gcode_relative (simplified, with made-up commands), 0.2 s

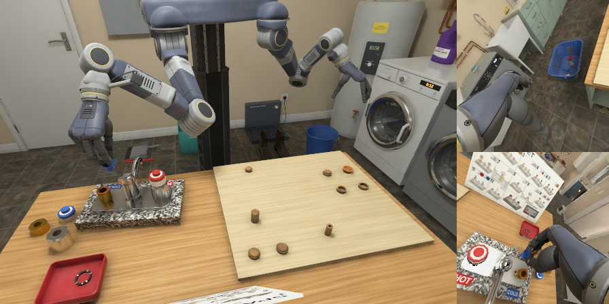R 417 -484 197, 0 0 -100, 89 -45 0, 10, tips 15 33 125, 24 57 126, 6 58 125, -11 43 56, -22 42 51. L 348 424 169, 0 0 -100, -80 -60 0, 96, tips 15 12 123, 21 -106 124, 4 -106 125, -13 -107 122, -28 -104 102. Base. Camera 1005 -417 539, -76 34 -55, 42 91 -2

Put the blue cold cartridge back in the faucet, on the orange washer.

T1 G91 G1 X-26.3 Y-25.4 Z-19.5 A0.0 B0.0 C0.0 S0.0
T2 G91 G1 X0.0 Y-0.4 Z0.2
